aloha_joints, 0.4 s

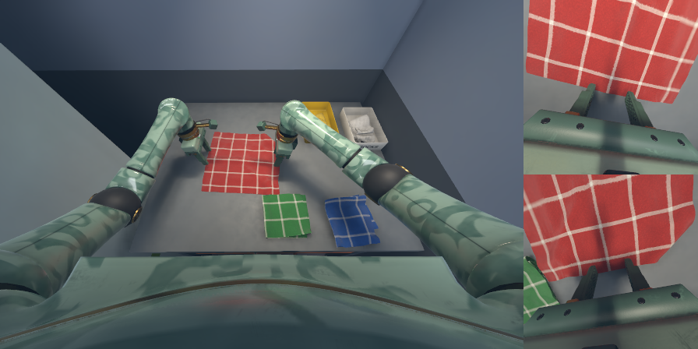R joints 52 10 -54 69 81 -105 -12, 516 -59 834, 0 16 -99, 100 -4 -1, 49. L joints 40 17 -24 73 78 -120 -32, 527 216 833, -1 -17 -99, -100 2 1, 54. Torso joints 368. Base. Head 0 60. Camera 122 0 1388, 50 0 -87, 0 -100 0
[0.706, 0.300, -0.425, 1.268, 1.366, -2.098, -0.555, 0.49, 0.906, 0.183, -0.949, 1.204, 1.422, -1.835, -0.204, 0.45, 0.368, 0.000, 0.000, 0.000, -0.001, 1.049]

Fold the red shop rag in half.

[0.732, 0.271, -0.441, 1.177, 1.311, -2.023, -0.637, 0.46, 0.888, 0.174, -0.953, 1.170, 1.383, -1.785, -0.229, 0.45, 0.368, 0.000, 0.000, 0.000, -0.001, 1.049]
